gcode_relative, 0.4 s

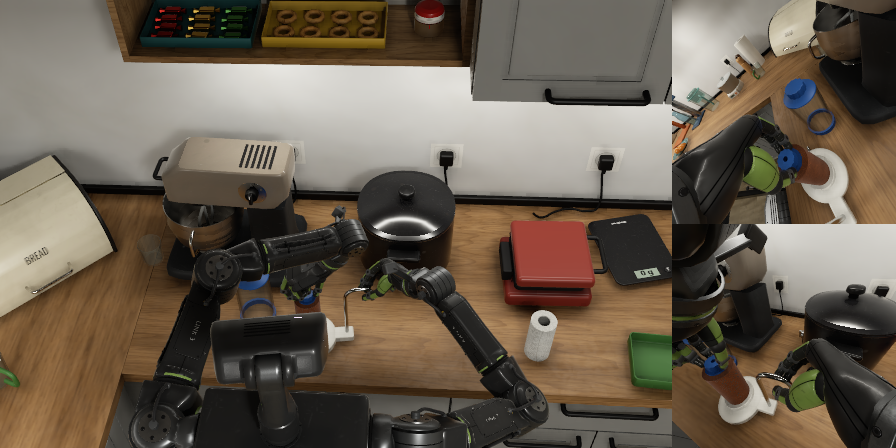R 520 -111 174, -8 64 -76, 99 13 0, 10, tips 15 34 124, 23 59 126, 6 59 125, -10 40 66, -21 39 60. L 504 26 182, 0 1 -100, 13 -99 -1, 26, tips 15 -26 124, 24 -65 125, 6 -69 125, -10 -43 56, -22 -42 51. Camera -603 -194 1637, 67 9 -74, 8 -100 -4

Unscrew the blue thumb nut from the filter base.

T1 G91 G1 X0.1 Y0.0 Z0.0
T2 G91 G1 X-0.1 Y-0.6 Z0.8 A0.0 B-0.1 C18.5 S10.7
T2 M100 (thumb) 0.2 -2.6 -1.0
T2 M100 (middle) 0.2 1.3 -0.2
